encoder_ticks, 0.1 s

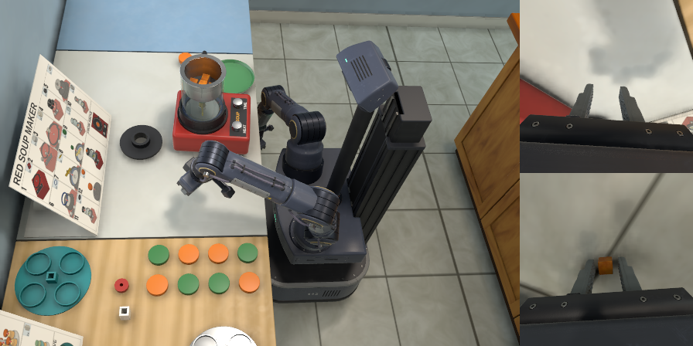R joints 75 99 -3 44 -8 18 -102, 182 -576 20, 0 0 -100, -57 82 0, 34. L joints -7 14 15 58 -14 97 -29, 475 184 931, 24 -24 -94, 71 71 0, 38. Torso joints 150. Base. Camera 442 945 2168, -11 -54 -83, -99 6 9
2905,3174,2016,2547,1953,2251,890,34,1967,2211,2224,2706,1888,3150,1718,38,150,0,0,2048

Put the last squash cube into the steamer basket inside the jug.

2905,3174,2016,2547,1953,2251,890,0,1967,2211,2224,2706,1888,3150,1718,38,150,0,0,2048
